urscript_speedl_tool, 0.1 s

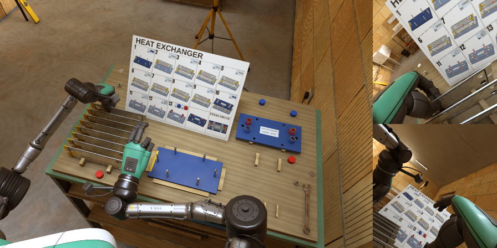R -113 731 470, 22 47 85, 11 -88 46, 90, tips 15 -6 124, 24 100 125, 6 99 125, -10 40 66, -21 39 60. L -256 811 661, -1 100 0, -24 -1 -97, 0, tips 15 -40 124, 23 -53 125, 6 -53 125, -10 -40 65, -21 -39 59. Base. Camera 907, 3 81 59, 100 -4 0

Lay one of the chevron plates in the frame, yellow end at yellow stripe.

speedl(in_tool([0.000, 0.000, 0.000, 0.00, 0.00, 0.00]), a=5) # right
rq_move(17) # right
set_thumb([0.000, 0.000, 0.000]) # right
set_index([0.000, 0.000, 0.000]) # right
set_middle([0.000, 0.000, 0.000]) # right
set_ring([0.000, 0.000, 0.000]) # right
set_little([0.000, 0.000, 0.000]) # right
speedl(in_tool([0.000, 0.000, -0.018, 0.00, 0.00, 0.00]), a=5) # left
rq_move(254) # left
set_thumb([0.009, -0.023, -0.030]) # left
set_index([-0.006, 0.018, -0.018]) # left
set_middle([0.006, 0.019, -0.020]) # left
set_ring([0.000, 0.000, 0.000]) # left
set_little([0.000, 0.000, 0.000]) # left
set_base([0.000, 0.000, 0.00])
